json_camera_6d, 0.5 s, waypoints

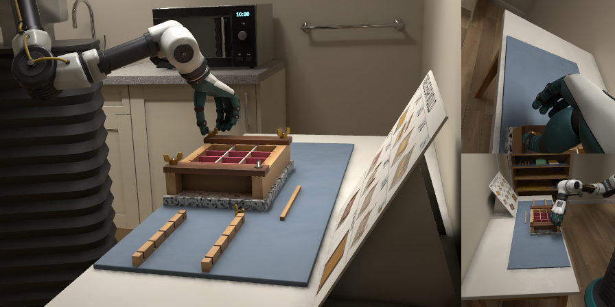R -42 -63 1422, 4 97 24, 67 -20 71, 38, tips 15 18 125, 21 71 126, 4 71 126, -12 71 122, -27 73 109. Base. Camera 387, -4 -97 -24
{"arm": {"position": [-0.042, -0.063, 1.422], "rotation": [-0.738, -0.135, 0.662, 0.674, -0.202, 0.710], "gripper": 0.038, "thumb": [0.015, 0.018, 0.125], "index": [0.021, 0.071, 0.126], "middle": [0.004, 0.071, 0.126], "ring": [-0.012, 0.071, 0.122], "little": [-0.027, 0.073, 0.109]}, "base": [0.000, 0.000, 0.000]}

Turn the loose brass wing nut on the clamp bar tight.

{"arm": {"position": [-0.053, -0.061, 1.404], "rotation": [-0.738, -0.135, 0.662, 0.674, -0.205, 0.710], "gripper": 0.003, "thumb": [0.017, 0.048, 0.117], "index": [0.021, 0.057, 0.123], "middle": [0.004, 0.062, 0.124], "ring": [-0.012, 0.065, 0.122], "little": [-0.027, 0.067, 0.109]}, "base": [0.000, 0.000, 0.000]}
